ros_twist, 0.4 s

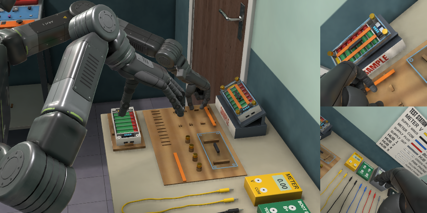R 435 -229 357, 0 0 -100, 100 0 0, 96, tips 15 -12 123, 21 106 124, 4 106 125, -13 107 122, -28 104 102. L 676 235 60, -4 0 -100, -100 1 4, 9, tips 15 -30 125, 15 -64 125, 6 -44 75, -10 -40 66, -21 -39 59. Base. Camera 300 -1028 856, 16 84 -52, 98 -19 0

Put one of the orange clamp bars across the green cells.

right_twist: {linear: {x: 0.000, y: 0.000, z: 0.000}, angular: {x: 0.00, y: 0.00, z: 0.00}}
right_gripper: {position: 0.096}
right_thumb: {thumb_x: 0.000, thumb_y: 0.000, thumb_z: 0.000}
right_index: {index_x: 0.000, index_y: 0.000, index_z: 0.000}
right_middle: {middle_x: 0.000, middle_y: 0.000, middle_z: 0.000}
right_ring: {ring_x: 0.000, ring_y: 0.000, ring_z: 0.000}
right_little: {little_x: 0.000, little_y: 0.000, little_z: 0.000}
left_twist: {linear: {x: 0.100, y: 0.029, z: -0.051}, angular: {x: 0.01, y: -0.06, z: 0.01}}
left_gripper: {position: 0.010}
left_thumb: {thumb_x: 0.000, thumb_y: 0.000, thumb_z: 0.000}
left_index: {index_x: 0.000, index_y: 0.000, index_z: 0.000}
left_middle: {middle_x: 0.000, middle_y: 0.000, middle_z: 0.000}
left_ring: {ring_x: 0.000, ring_y: 0.000, ring_z: 0.000}
left_little: {little_x: 0.000, little_y: 0.000, little_z: 0.000}
cmd_vel: {linear: {x: 0.000, y: 0.000}, angular: {z: 0.000}}
